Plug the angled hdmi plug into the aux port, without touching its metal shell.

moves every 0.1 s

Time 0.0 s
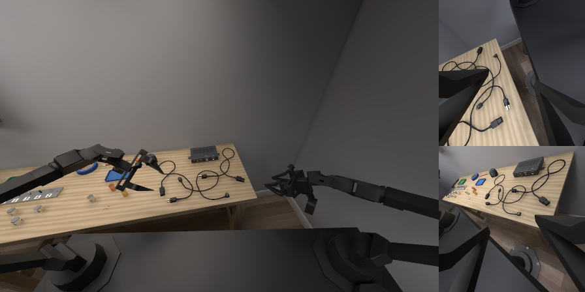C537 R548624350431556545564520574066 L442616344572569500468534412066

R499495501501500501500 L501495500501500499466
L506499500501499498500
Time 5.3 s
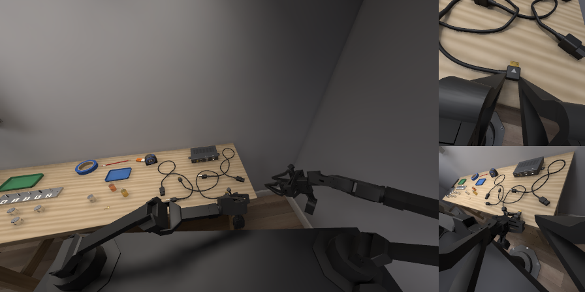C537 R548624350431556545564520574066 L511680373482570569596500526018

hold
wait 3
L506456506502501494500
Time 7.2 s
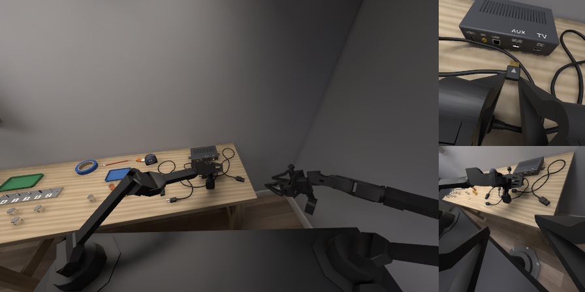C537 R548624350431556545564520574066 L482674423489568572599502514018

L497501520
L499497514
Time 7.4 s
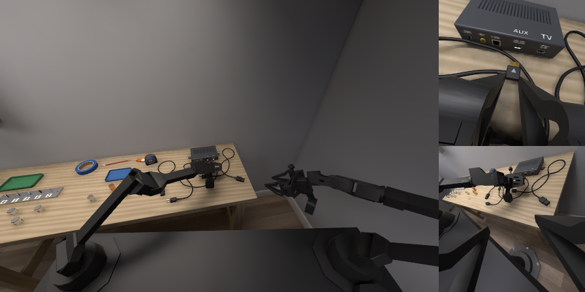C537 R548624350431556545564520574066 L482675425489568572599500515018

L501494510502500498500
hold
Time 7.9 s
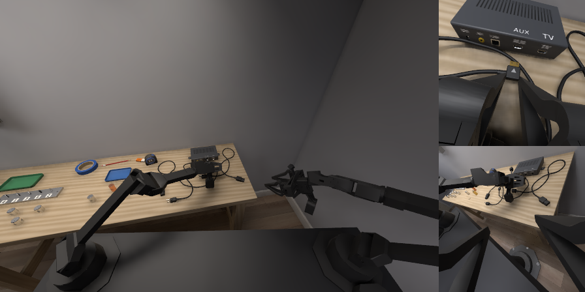C537 R548624350431556545564520574066 L482676426489568572599500515018

L500490511502499498500
L499490517502499497500
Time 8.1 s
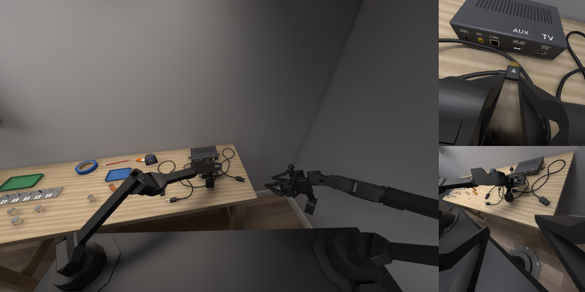C537 R548624350431556545564520574066 L482676426490568572599500515018

L497490520
L497490520502498497500
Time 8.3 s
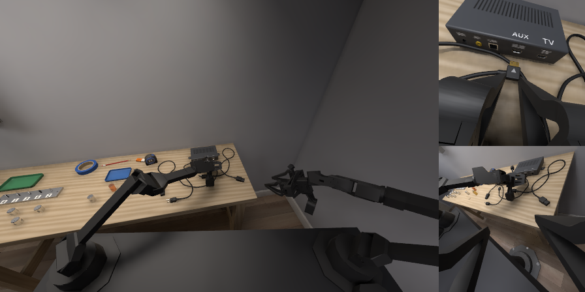C537 R548624350431556545564520574066 L481676429490568572599498515018

L498490518
L499489515
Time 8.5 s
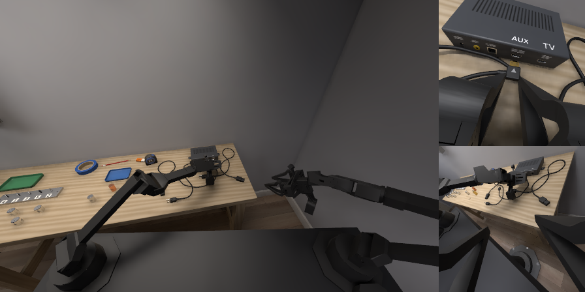C537 R548624350431556545564520574066 L481676431490568572599497516018

hold
L500489509
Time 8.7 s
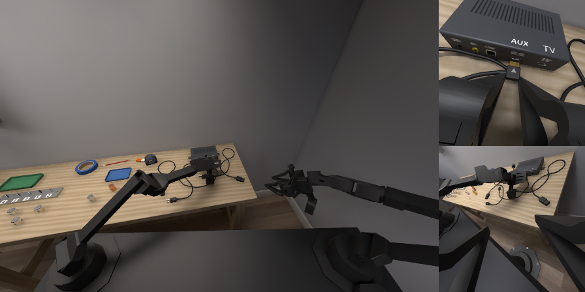C537 R548624350431556545564520574066 L481676432490568572599497517018

hold
L500490506502500499500
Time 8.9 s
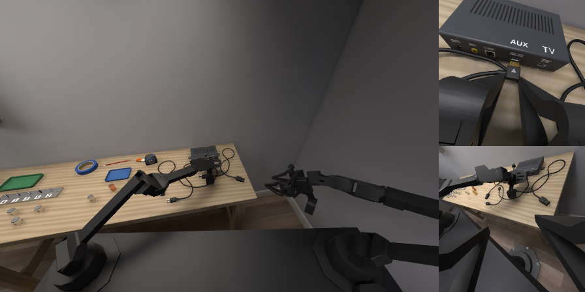C537 R548624350431556545564520574066 L481676433490568572599497517018

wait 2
L500489506
L500489507
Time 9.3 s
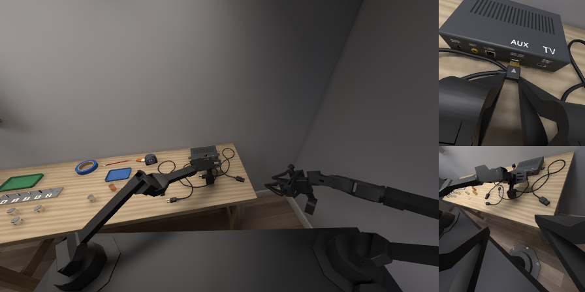C537 R548624350431556545564520574066 L481676433490568572599497517018

L500489508
L500489508
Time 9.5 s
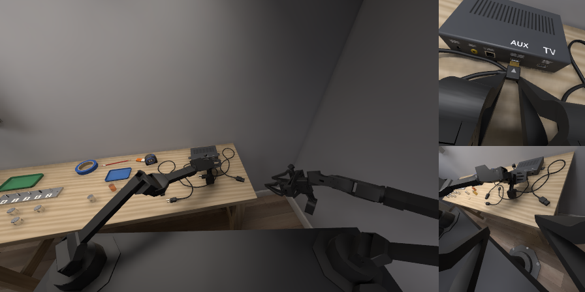C537 R548624350431556545564520574066 L481677433490568572599497517018

L499489508
L499489508
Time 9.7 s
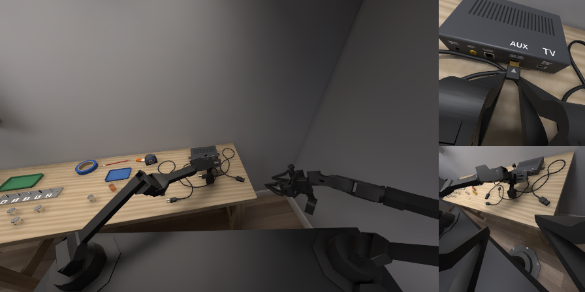C537 R548624350431556545564520574066 L481677434490568572599497517018

L498489508
L497489508502499499500
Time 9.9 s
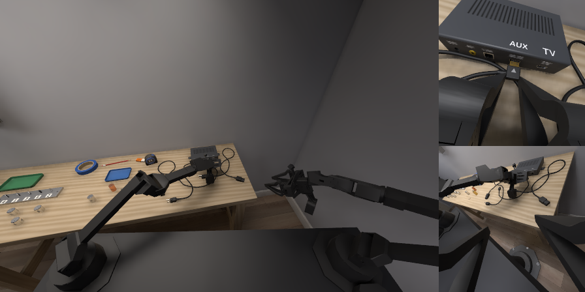C537 R548624350431556545564520574066 L481677434490568572599497516018

hold
hold
L496489508
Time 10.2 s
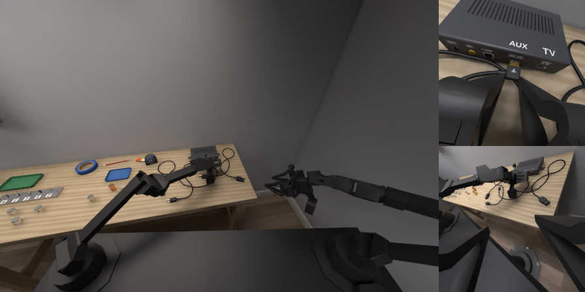C537 R548624350431556545564520574066 L481677434490569572599497517018

L496489507
hold
hold
L496488508
L495488509
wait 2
L496480510503499499500
L497474511504499498500
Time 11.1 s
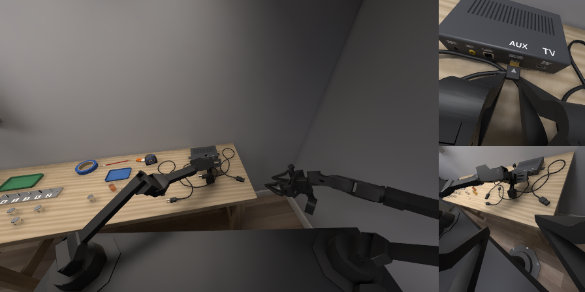C537 R548624350431556545564520574066 L481677434490569572599497517018

L497472511
hold
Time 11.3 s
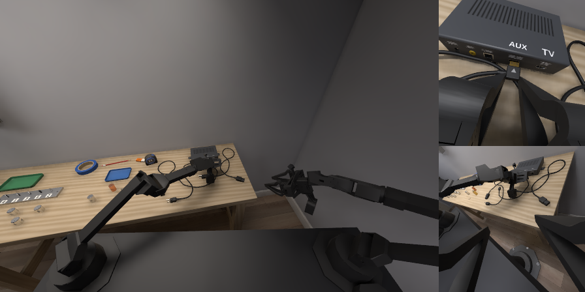C537 R548624350431556545564520574066 L481676434490569572599497517018

L496473511
hold
hold
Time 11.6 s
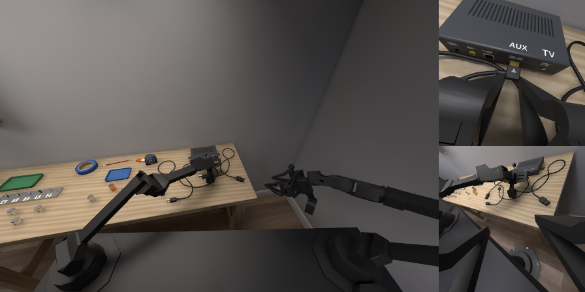C537 R548624350431556545564520574066 L481676434490569572599497517018

L495480512504498499500
L491486514503498499500
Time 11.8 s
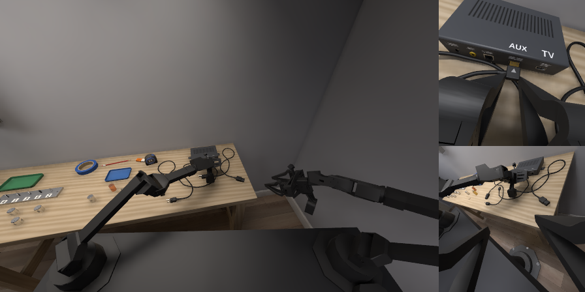C537 R548624350431556545564520574066 L481676434490568572598496517018

L485490517503497500500
L478492521502496500500
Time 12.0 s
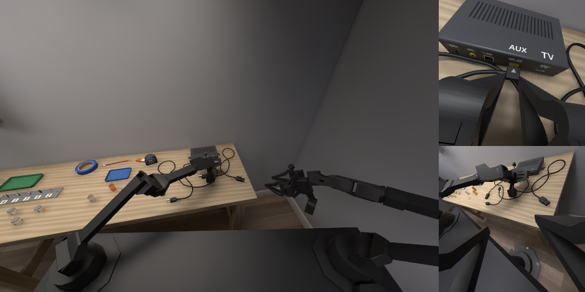C537 R548624350431556545564520574066 L481676435490568572598496518018

L471494525502495501500
L464495529502494501500
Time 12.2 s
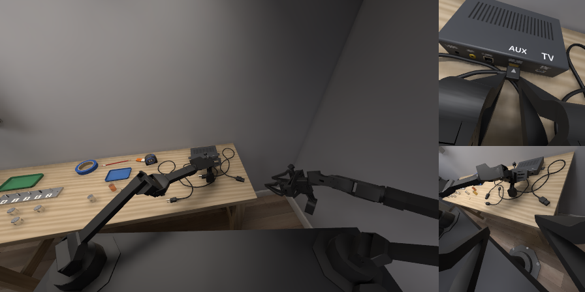C537 R548624350431556545564520574066 L481676435490568572598496518018

L459496532
L455495534502493501500
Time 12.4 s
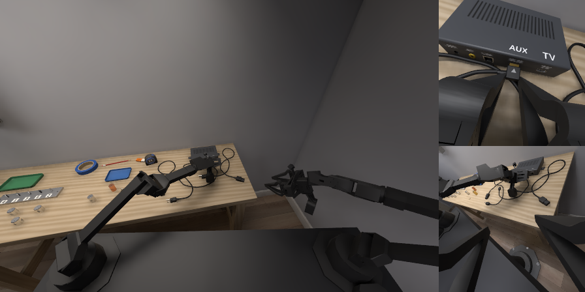C537 R548624350431556545564520574066 L481676435490569572598496517018

L454494535
L454494535503492502500
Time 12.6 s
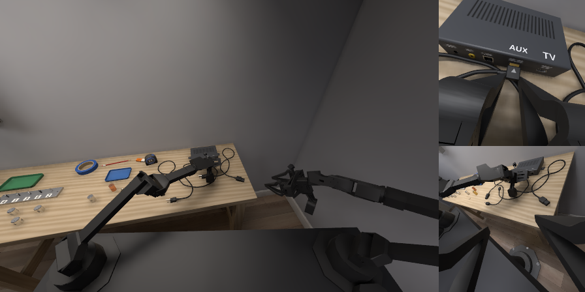C537 R548624350431556545564520574066 L481676435490569572598496517018

hold
hold
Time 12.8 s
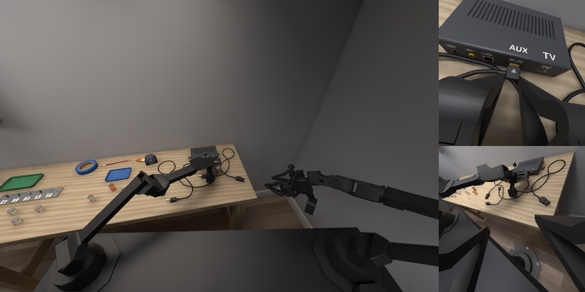C537 R548624351431556545564520574066 L481676436490569572598496517018

L456490534503492501500
L456488534
L452487537504492501500
L447487541504491501500
L446487542
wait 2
L447488540
L448488540
L443488543504490501500
L439489546
L438489547504489502500
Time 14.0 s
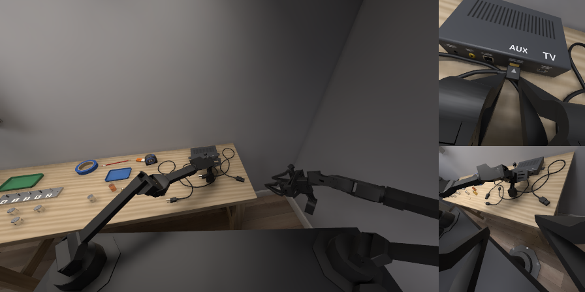C537 R548624351431556545564520574066 L481676436490569572598496518018

hold
hold
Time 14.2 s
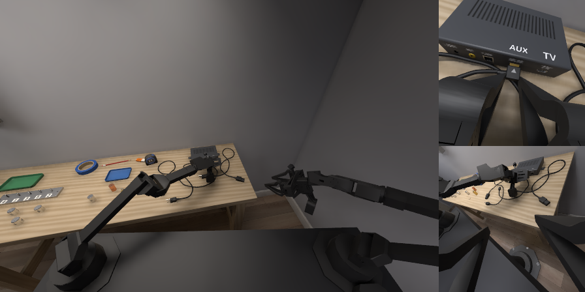C537 R548624351431556545564520574066 L481676436489569572598497518018

L503480504503500498500
hold
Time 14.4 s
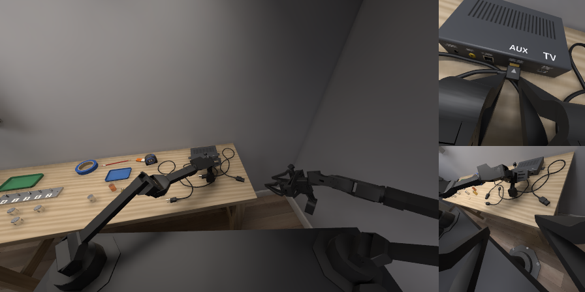C537 R548624351431556545564520574066 L481676436489569572598497519018

hold
hold
hold
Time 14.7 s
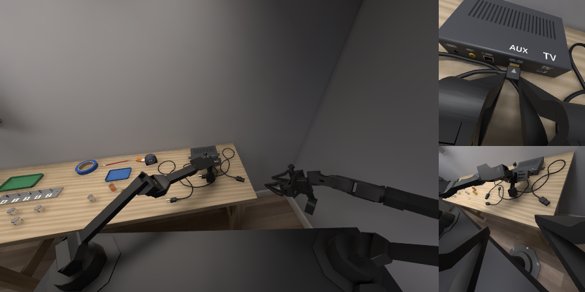C537 R548624350431556545564520574066 L481676435489569571598497519018

L489484514503498498500
L474487524503495499500
L457491533503492500500
L443494541503490500500
L435495546503489501500
L429495550503488501500
L428495551503487501500
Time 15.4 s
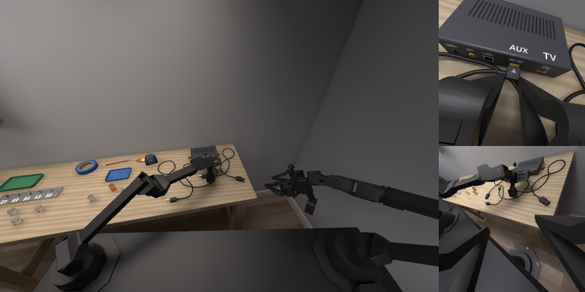C537 R548624351431556545564520574066 L481676436489569572598497519018

hold
L427495551
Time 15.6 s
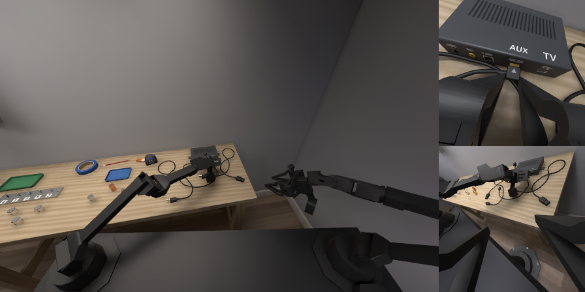C537 R548624351431556545564520574066 L481676436489569571598496519018

L503480504503500498500
hold
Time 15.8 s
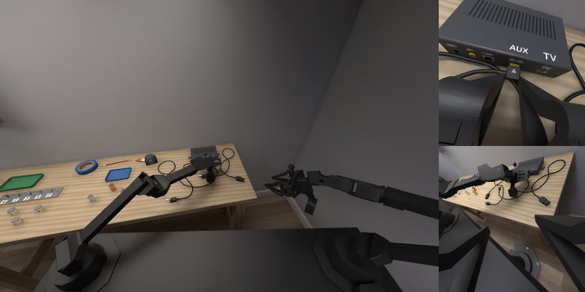C537 R548624351431556545564520574066 L481676436489569571598496519018

hold
hold
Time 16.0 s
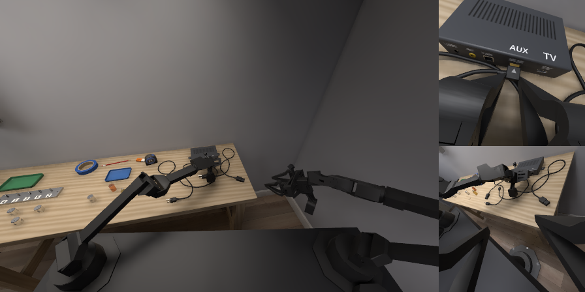C537 R548624350431556545564520574066 L481676435488569571598497519018

hold
L495468516505500496500
L486458526507499495500
L477454534509498495500
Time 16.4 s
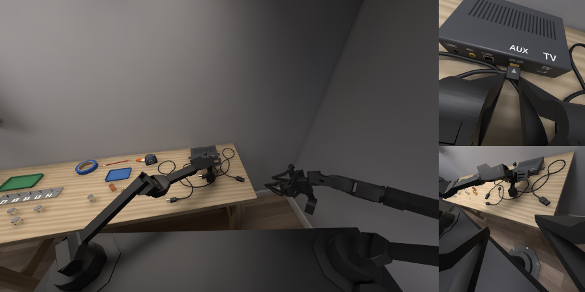C537 R548624350431556545564520574066 L481676436489569571598496519018

L469451540
L466451543510497496500
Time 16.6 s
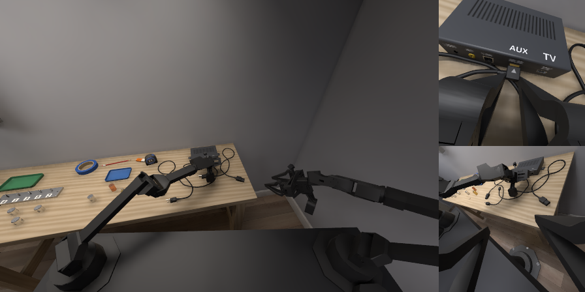C537 R548624351431556545564520574066 L481676436490569571598496518018

L464450544510497496500
L465451541510497497500
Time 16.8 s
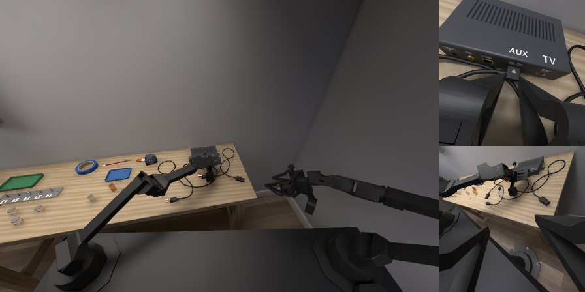C537 R548624351431556545564520574066 L481676437491569571598495518018

L464451541510498497500
hold
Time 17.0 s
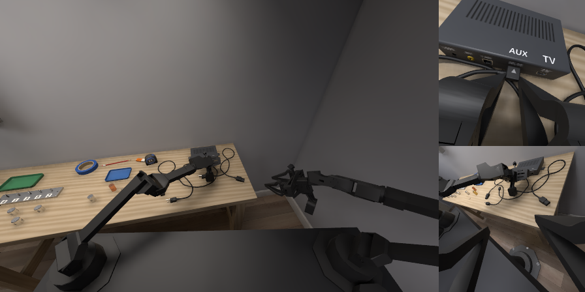C537 R548624351431556545564520574066 L480676437492569571598494517018

hold
L472457534508497498500
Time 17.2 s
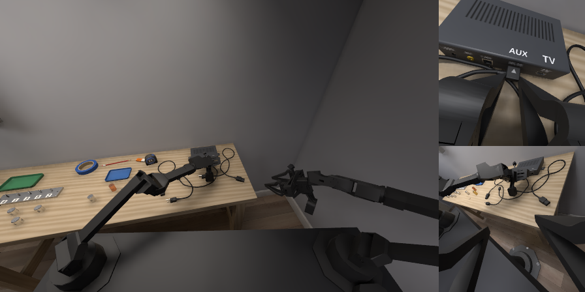C537 R548624351431556545564520574066 L480676437492569572598494516018

L479464527507498498500
L487470520506498499500
L495476512504499499500
